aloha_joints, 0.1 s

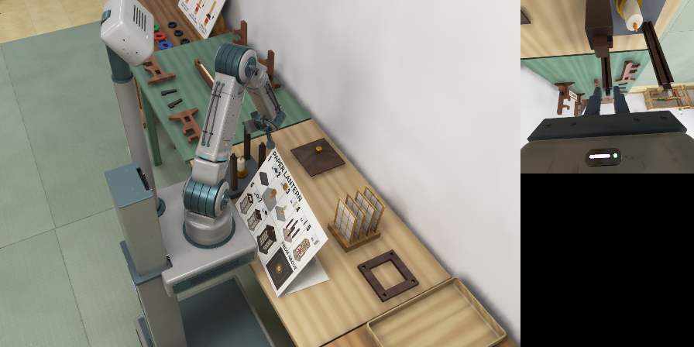R joints -44 31 -14 127 96 44 34, 387 363 228, -3 69 -72, -100 -4 0, 22. Torso joints 596. Base. Camera -248 -878 1498, 32 59 -74, 89 -46 2
[-0.764, 0.543, -0.238, 2.221, 1.677, 0.762, 0.600, 0.20, 0.596, 0.000, 0.000, 0.000]

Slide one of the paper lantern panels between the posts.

[-0.749, 0.436, -0.289, 2.229, 1.453, 0.747, 0.781, 0.15, 0.596, 0.000, 0.000, 0.000]
